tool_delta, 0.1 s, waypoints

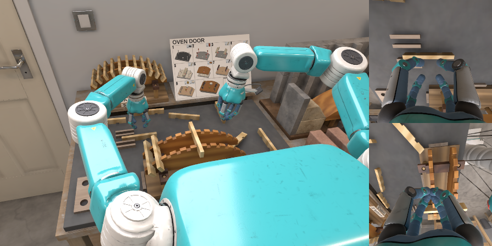R 155 515 655, -11 99 -2, -59 -8 -80, 6, tips 0 -10 122, 5 0 124, 0 10 122, -6 0 123. L -170 651 770, 0 100 0, 52 0 85, 37, tips 0 25 123, 25 0 123, 0 -25 123, -25 0 123. Base. Camera 1551, 2 64 77, 100 -3 0

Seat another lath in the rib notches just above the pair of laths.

R500499501500500501494t500502499i494500497m500497498r505500497 L500500500500500500499i500500500m500500500r500500500 B500500500
